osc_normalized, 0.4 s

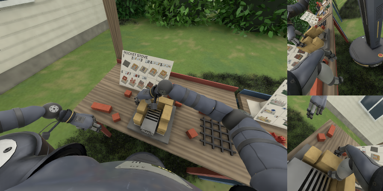R 439 84 937, 1 0 -100, 18 98 0, 54, tips 15 12 124, 25 81 126, 7 81 126, -10 43 56, -22 42 52. L 238 355 886, 0 0 -100, -14 99 0, 65, tips 15 -7 124, 24 -87 125, 6 -87 125, -10 -41 66, -21 -39 60. Base. Camera 123 15 1464, 59 12 -80, 21 -98 0

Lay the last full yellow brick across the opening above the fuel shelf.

[0.000, 0.001, 0.036, 0.000, 0.000, 0.000, -0.28, 0.000, 0.020, 0.001, -0.006, -0.012, 0.001, -0.006, -0.017, 0.000, 0.001, 0.002, 0.027, -0.005, 0.003, 0.014, 0.019, 0.004, 0.005, -0.001, 0.000, 0.042, -0.36, 0.000, 0.000, 0.000, 0.000, 0.000, 0.000, 0.000, 0.000, 0.000, 0.000, 0.000, 0.000, 0.000, 0.000, 0.000, 0.000, 0.000, 0.000]
